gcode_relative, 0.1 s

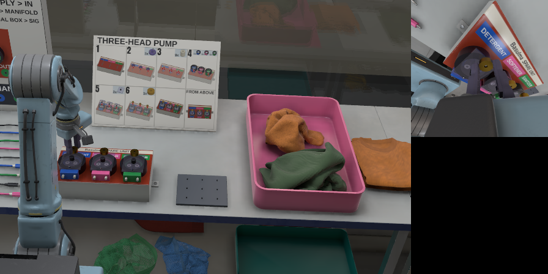R 475 21 121, 0 0 -100, 85 -53 0, 22. Camera -809 -322 1177, 79 -3 -61, 1 -100 5

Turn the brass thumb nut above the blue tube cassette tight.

G91 G1 X1.7 Y1.2 Z0.0 A0.0 B0.0 C-11.3 S0.0
